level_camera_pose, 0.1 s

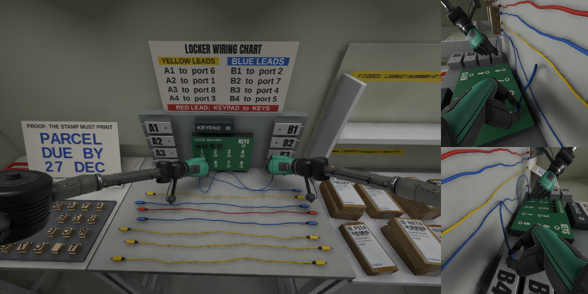R 223 547 534, 1 65 76, -100 -1 2, 2, tips 18 34 124, 16 57 125, 7 45 63, -10 43 56, -22 42 51. L -80 555 537, 2 61 79, -100 0 3, 1, tips 15 -35 124, 16 -58 126, 6 -45 63, -10 -43 56, -22 -41 51. Base. Head 0 36. Camera 610, 0 63 78, 100 0 0
R556637384501565576400499502002t500500500i500500500m500500500r500500500l500500500 L480639384502561579400500503001t500500500i500500500m500500500r500500500l500500500 B500500500 E500500

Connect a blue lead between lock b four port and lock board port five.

R556637383501565576400499502000t497510497i502491498l501499501 L480639384503561579400500503000t503490497i502511496 E501500
